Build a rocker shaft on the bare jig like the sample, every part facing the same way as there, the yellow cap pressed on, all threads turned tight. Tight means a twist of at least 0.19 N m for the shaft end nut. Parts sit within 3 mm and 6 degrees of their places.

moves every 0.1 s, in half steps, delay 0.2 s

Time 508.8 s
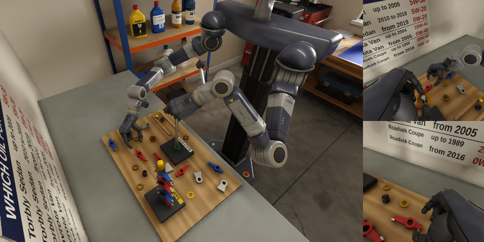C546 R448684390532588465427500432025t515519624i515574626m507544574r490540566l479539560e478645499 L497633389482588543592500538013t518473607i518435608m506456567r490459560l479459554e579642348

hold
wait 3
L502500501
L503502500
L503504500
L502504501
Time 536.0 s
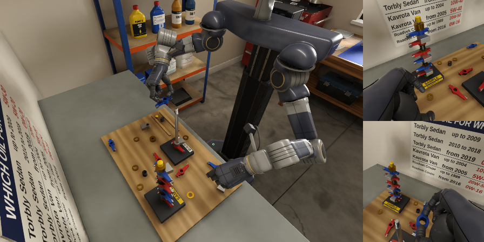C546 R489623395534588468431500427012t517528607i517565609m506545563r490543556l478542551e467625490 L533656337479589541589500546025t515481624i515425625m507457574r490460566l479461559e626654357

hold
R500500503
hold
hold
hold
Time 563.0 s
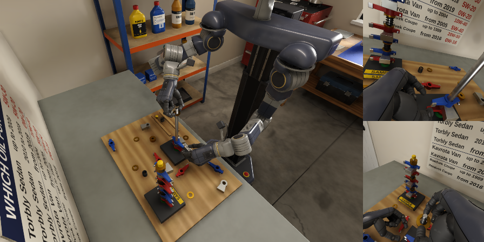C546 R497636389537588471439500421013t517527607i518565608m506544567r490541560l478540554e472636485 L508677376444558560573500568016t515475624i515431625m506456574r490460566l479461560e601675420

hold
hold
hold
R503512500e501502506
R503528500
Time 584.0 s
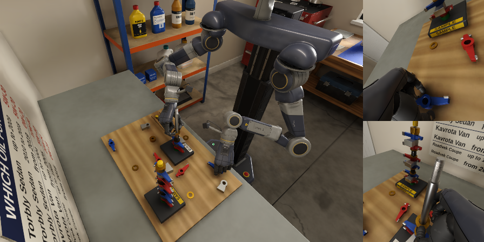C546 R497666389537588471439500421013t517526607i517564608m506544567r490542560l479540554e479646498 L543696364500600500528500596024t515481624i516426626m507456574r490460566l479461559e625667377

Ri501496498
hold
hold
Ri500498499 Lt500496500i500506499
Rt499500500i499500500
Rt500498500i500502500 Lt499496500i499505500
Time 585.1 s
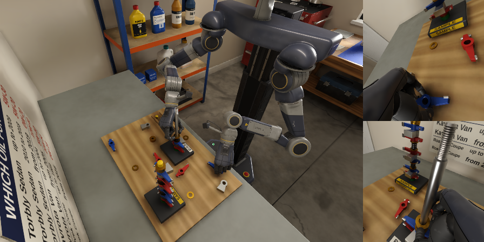C546 R497671389537588471439500421019t518522607i518568608m506544567r490542560l478540555e481648499 L543696364500600500528500596016t515475624i515433625m507456574r490460566l479461559e625667377

Rm500500503r500500502 Lt500501500i500501500
Rm500500502r500500502 Lt501496499i501506498m500500499r500500499
Rl501500501 Lt501492498i502510497m500500497r500500497l501499498
Rr500499501 Lt501488497i502511497
R502494501r500499501 L502494501m500500497r500500497l501500497
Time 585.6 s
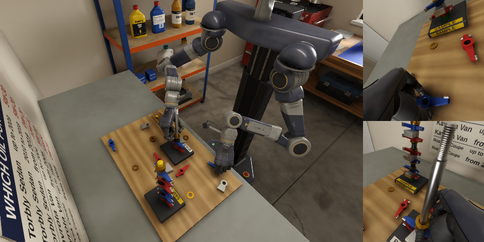C546 R497671389537588471439500421023t517520606i517573608m506543574r490542564l478540558e481648499 L543696364500600500528500596012t515474624i515437625m507456573r490460565l479461559e625667377

R502484501l500499501 L502486501m500500497r500500497l500500498
R495478506r500499501 L498476499500494500500m500500497r500500497l500500498
R485478517500502500500 L494468495500486500500m500500497r500500497l500500498
R474480528500508500500 L488468489500478500500
R466482539500512500500 L487476483498472499500m500500497r500499497l500499498e440526540
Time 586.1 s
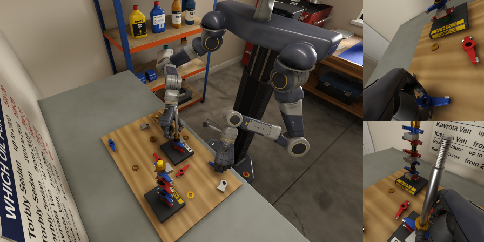C546 R496668389537588471439500421023t517520606i517573608m506543574r490540565l478539559e480647500 L543692363500600500525500597011t515473624i516437625m507456569r490460561l479460555e621670381

R456486550500518500500 L487486480498468499500e441514516
R446492562500524500500e520502560 L483492475500466500500m500500497l500499498
R440500570500528500500e531506565 L480496473500466500500r499499498l500499498e446494472
R443506570500528500500e538512560 L479500475499468502500e450496488
R448510566500526500500e541514553 L479504477499470502500m500499498r500499499l500499499e451506519
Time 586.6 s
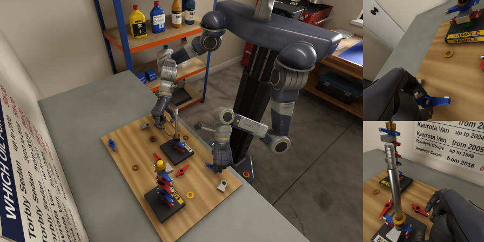C546 R483665402532588465426500432023t517520606i517573608m506543574r490540566l478539559e485648514 L539688358501600500497500600011t515473624i516437625m507456564r490459557l478459552e605673383

R447518568500528500500e546516549 L484510478499468502500e452508534
R444526573500532500500e553518546 L484520478499466502500e453506533
R444538573500532500500 L487526483499470502500e466502519
R448546571502532501500 L493526490500478500500e481498506
R454548563502528501500 L498520493500488500500
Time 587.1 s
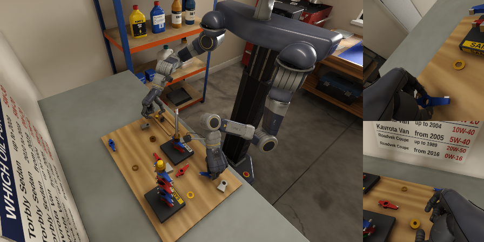C546 R469669419522588458412500453023t517520606i517573608m506543574r490540566l478539559e495651526 L534691352500600500469500595011t515472624i516437625m507455562r490458556l478458551e595674388

R461548553500524500500 L501512498
R468542543500516500500 L503504500
R475532534502510501500 L503500500499500502500
R485518521
hold
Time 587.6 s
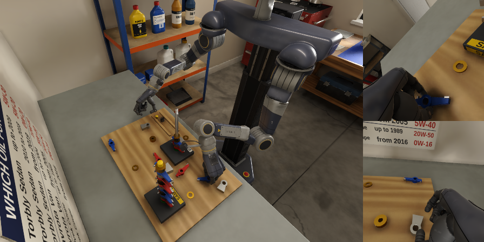C546 R455682434512588454403500475023t517520606i517573608m506543574r490540566l478539559e511657533 L533696351501600500459500591011t515472624i516437625m507455562r490458556l478458551e593674389

hold
hold
hold
hold
R504496498
hold
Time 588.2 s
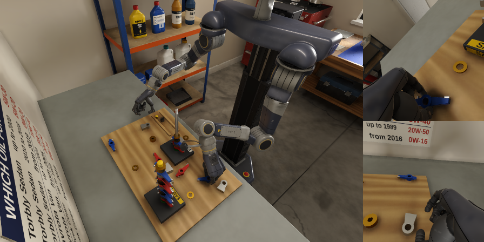C546 R453684437510588454403500477023t517520606i517573608m506543574r490540566l478539559e513657533 L533696351500600500459500591011t515472624i516437625m507455562r490458556l478458551e593674389

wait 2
Rt500500502i499502503
Rt501494510i498510511
Rt501482517i498522516
Rt499473514i500527511
Rt500475506i501517504
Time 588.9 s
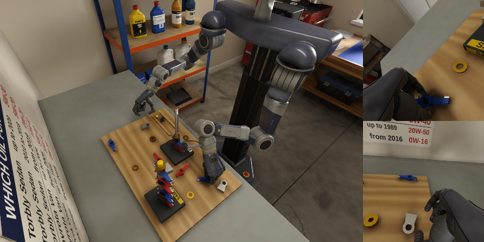C546 R453684437511588454403500477030t517517613i515580617m506543574r490540566l478539559e512657533 L533696351500600500459500591011t515472624i516437625m507455562r490458556l478458551e593674389

Rt499485500i501507500
Rt498494499i500504499
hold
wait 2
Rt500505501i500488502 Lt501493498i500507498r500499500
Rt500511501i500482502 Lt500498500i500502500r500499500
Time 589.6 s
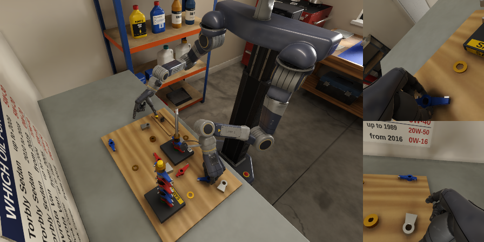C546 R453684437511588454403500477071t515488623i515606623m506543574r490540566l478539559e512657533 L533696351500600500459500591011t515472624i516437625m507455562r490458556l478458551e593674389

Rt500513501i500484501 Lt500501500i500499500r500501500
Rt500512500i500495500 Lt500502500i501498500r500501500
Lt500503500i500497500
Rt500504500i500494500 Lt500505500i500493500m500500501r500500501l500500501
Rt500504500i500496500 Lt500506500i500491500m500501506r500500503l501502503
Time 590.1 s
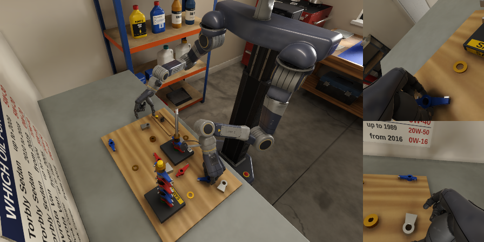C546 R453684437511588454403500477047t515504624i515589625m506543574r490540566l478539559e512657533 L533696351500600500459500591015t515475624i516435625m507455562r491458556l478458551e593674389

Rt500505500i500497500 Lt500504500i500493500m500501508r500501503l501503504
Rt499500500i500501500 Lm499502508r500501507l500501504
Rt500501500 Lm499500506l500501503
L502498501
L502488501r499500502l500500502e492500504
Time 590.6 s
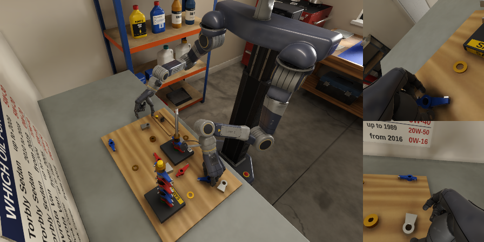C546 R453684437511588454403500477041t515508624i515585625m506543574r490540566l478539559e512657533 L533696351500600500459500591024t515480624i516426626m506457571r491460562l478460556e593674389

L503480500500504500500m500500501r499500502l500500502e492502511
L503484500499516502500
L503490500499528504500r500500501l501500502
L503492500498534506500
L503492500498536506500
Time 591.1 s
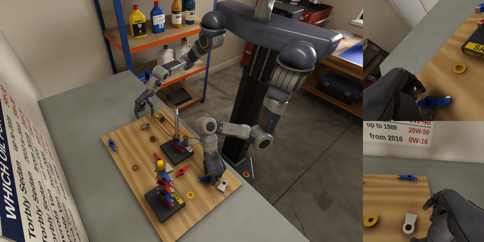C546 R453684437511588454403500477041t515509624i515585625m506543574r490540566l478539559e512657533 L532693351499600499467500594024t515481624i516426626m506457574r490460566l478461559e593675391

L503494500500536507500
L502494501500536507500
L502494501500536507500
L503494500501536506500
L504496498501536506500
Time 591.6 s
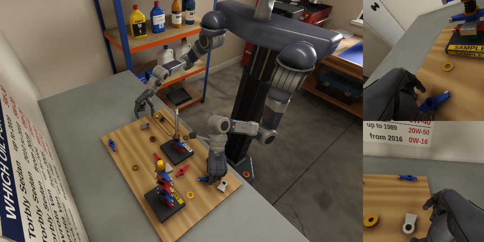C546 R453684437511588454403500477041t515509624i515585625m506543574r490540566l478539559e512657533 L532691351493600500501500600024t515481624i516426626m506457574r490460566l479461560e601676399

L502496497500536507500
L501494498500536507500
L501494498501536506500
L502496497504536505500
L502494497504536505500
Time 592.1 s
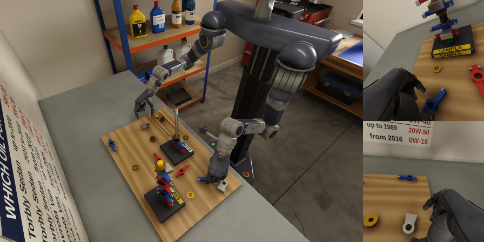C546 R453684437511588454403500477041t515509624i515585625m506543574r490540566l478539559e512657533 L532689350489599504535500594024t515480624i516426626m506457574r490460566l479461560e606677408

L501494498504536505500
L501496498504536505500
L501496496504536505500
L501496496504536505500
L500496497504536505500
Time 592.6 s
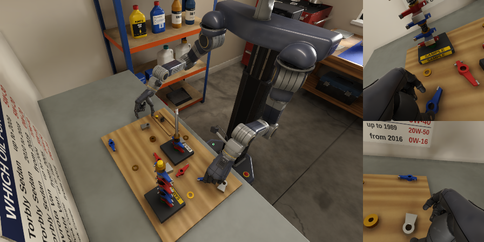C546 R453684437511588454403500477041t515509624i515585625m506543574r490540566l478539559e512657533 L532688350487598512567500574024t515480624i516426626m506457574r490460566l479461560e605677408

L500496497505536504500
L501496496505536504500
L501496496505536504500
L498496496505536504500
L498496496506536502500
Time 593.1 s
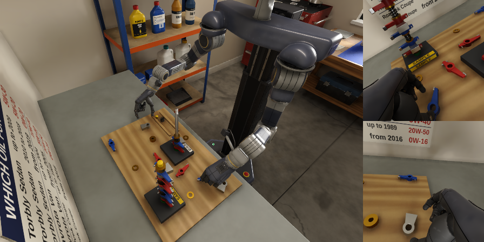C546 R453684437511588454403500477041t515509624i515585625m506543574r490540566l478539559e512657533 L531687349488597520586500550024t515480624i516426626m506457574r490460566l479461560e603677402

L498498496506536502500
L498498496506536502500
L500496497506536502500
L500496497504536501500
L497498498506536499500
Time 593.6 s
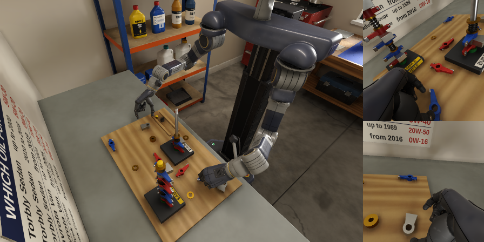C546 R453684437511588454403500477041t515509624i515585625m506543574r490540566l478539559e512657533 L531687348495596528598500518024t515480624i516426626m506457574r490460566l479461560e600675391

L497496498506536499500
L497496498507536500500
L497498498507536500500
L497498498506536499500e486476452
L497496498504536498500
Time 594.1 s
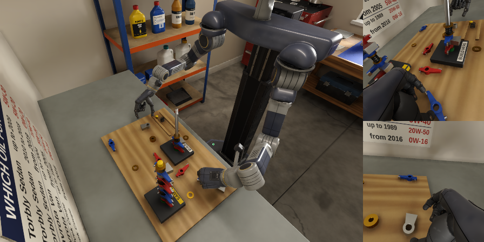C546 R453684437510588454403500477041t515509624i515585625m506543574r490540566l478539559e512657533 L530686347507594534598500480024t515480624i516426626m506457574r490460566l479461560e595670376

L498496496504534498500
L497496498506536499500
L496496499507536498500e486464452
L496496499505536496500e493458445
R502500501 L498496496502536497500e492456447
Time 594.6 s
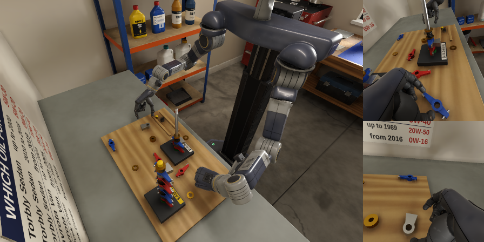C546 R453684437510588454403500477041t515509624i515585625m506543574r490540566l478539559e512657533 L529685347519592534587501451024t515480624i516426626m506457574r490460566l479461560e591664366

L497496498504536498500e484454451
L496496499505534496500e479450455
L496496499504534495500e473448460
L497496498504534495500e467450468
L497496498502530497500
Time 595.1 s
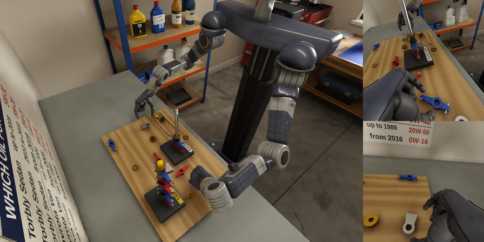C546 R453684437510588454403500477041t515509624i515585625m506543574r490540566l478539559e512657533 L528684345535589528563500422024t515480624i516426626m506457574r490460566l479461560e586649351

L498496499501516498500
hold
hold
L510524520500498500500e520512503
L518546536500496500500e536528509
